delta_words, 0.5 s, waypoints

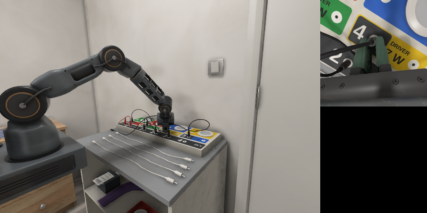R 23 292 864, 0 84 54, 100 1 -1, 12. Base. Camera 1140, -1 18 98, 100 3 0

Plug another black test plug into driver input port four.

R down 21 tipaway 0 close 12
